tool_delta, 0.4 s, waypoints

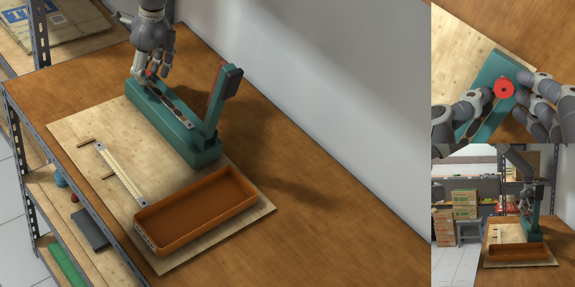R -64 980 1182, 0 100 0, 40 0 92, 34, tips 0 -30 176, 30 27 178, 0 27 178, -30 26 178. Base. Camera 1086, 8 72 69, 99 -11 0

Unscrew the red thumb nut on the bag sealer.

R505492500500500608499t500500500i500500500m500500500r500500500 B500500500
